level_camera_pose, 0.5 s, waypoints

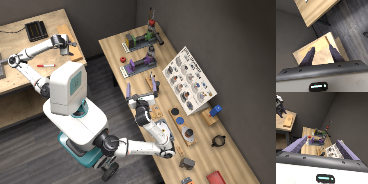R 59 1043 561, -1 37 93, 95 -28 12, 128. L -424 1256 934, 5 90 44, 8 43 -90, 62. Base. Camera 1506, 4 90 43, 100 -4 0
R515761390499537593595472512128 L394814484505590544508543410062 B500500500

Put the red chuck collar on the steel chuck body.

L394814483505590544508543410062 B500500673
